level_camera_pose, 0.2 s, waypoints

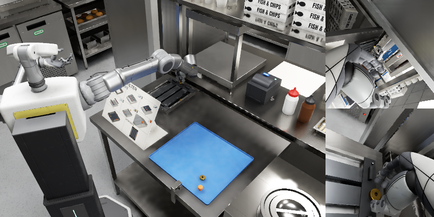R 74 1171 1676, 0 100 -1, -38 1 92, 34, tips 14 25 134, 26 76 135, 7 76 135, -11 43 71. L -658 903 1640, 77 -63 11, -61 -78 -13, 50, tips 13 -17 134, 26 -84 135, 7 -84 135, -11 -44 71. Base. Camera 2113, -3 65 76, 100 5 0
R519793669500600499462501592034t500500500i500500500m500500500r500500500 L336726660577437511439422487050t500500500i500500500m500500500r500500500 B500500500

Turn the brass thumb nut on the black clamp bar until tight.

R519794669500600499462501592032t500502500m500498500 Li500499500m500499500
